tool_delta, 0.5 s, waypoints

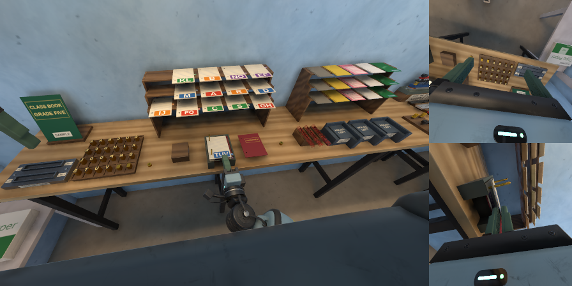R 40 453 310, -16 1 99, 0 -100 1, 7. L -407 201 170, 0 100 0, -99 0 -14, 110. Base. Head -8 49. Camera 1373, 0 76 65, 100 0 0

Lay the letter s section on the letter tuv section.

R487544492500501500518 B500500500
